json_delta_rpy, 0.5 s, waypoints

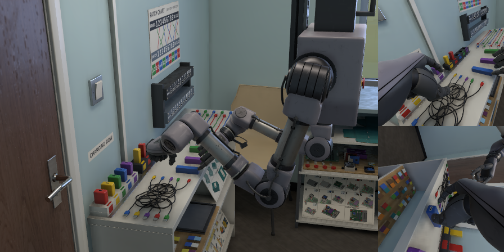R 467 -124 41, 70 11 -71, -7 99 9, 10, tips 21 31 125, 23 79 125, 5 34 76, -11 32 67, -26 33 61. L 498 124 153, 7 -40 -91, -86 44 -26, 15, tips 21 -35 124, 25 -95 126, 5 -35 76, -11 -33 67, -26 -32 61. Base. Camera -91 1417 785, 34 -88 -34, -93 -36 -3

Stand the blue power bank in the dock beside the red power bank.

{"right": {"position": {"x": 19.5, "y": 3.6, "z": -19.2}, "rotation": {"roll": 0.2, "pitch": 0.1, "yaw": -0.1}, "grip": 0.11, "thumb": {"thumb_x": 0.0, "thumb_y": 0.2, "thumb_z": 0.0}, "index": {"index_x": 0.2, "index_y": -0.9, "index_z": 0.1}, "middle": {"middle_x": 0.0, "middle_y": -0.2, "middle_z": 0.4}, "ring": {"ring_x": 0.5, "ring_y": -0.6, "ring_z": 0.7}, "little": {"little_x": -0.3, "little_y": 0.0, "little_z": 0.0}}, "left": {"position": {"x": 0.9, "y": 0.3, "z": 0.4}, "grip": 0.15, "thumb": {"thumb_x": 0.1, "thumb_y": 0.5, "thumb_z": 0.2}, "index": {"index_x": -0.2, "index_y": 0.1, "index_z": 0.1}, "middle": {"middle_x": 0.0, "middle_y": 0.0, "middle_z": 0.1}, "ring": {"ring_x": 0.4, "ring_y": 0.0, "ring_z": 0.3}, "little": {"little_x": -0.2, "little_y": 0.4, "little_z": 0.8}}, "base": {"forward": 0.1, "left": 0.0, "turn_left": 0.0}}
